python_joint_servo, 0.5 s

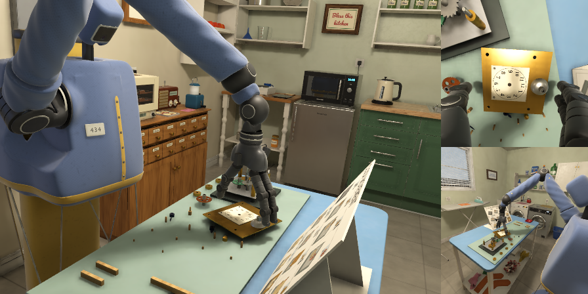R joints 138 7 -137 108 -40 35 -161, 710 14 66, 0 0 -100, 97 -23 0, 152, tips 0 -96 175, 15 94 176, -15 94 176. Torso joints 455. Base. Camera 1141 -782 472, -53 81 -26, 82 57 8
arm.servo_j([2.407, 0.131, -2.393, 1.885, -0.701, 0.605, -2.813])
arm.gripper.move(0.152)
arm.move_thumb(0.000, -0.096, 0.175)
arm.move_index(0.015, 0.094, 0.176)
arm.move_middle(-0.015, 0.094, 0.176)
torso.move(0.455)
base.move(0.000, 0.000, 0.000)

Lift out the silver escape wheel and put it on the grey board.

arm.servo_j([2.429, 0.134, -2.386, 1.877, -0.712, 0.636, -2.821])
arm.move_thumb(0.000, -0.096, 0.174)
arm.move_index(0.015, 0.094, 0.175)
arm.move_middle(-0.015, 0.095, 0.175)
